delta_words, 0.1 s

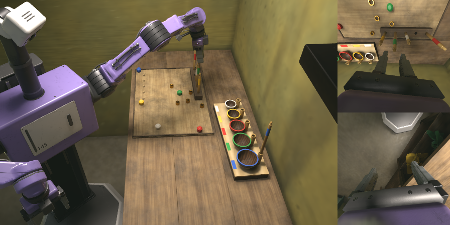R -369 876 442, 0 100 0, 73 0 68, 94. L 153 836 1231, 19 98 -3, 13 1 99, 34. Base. Camera 1058, 0 70 71, 100 0 0

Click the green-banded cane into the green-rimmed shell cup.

R right 0 L down 22
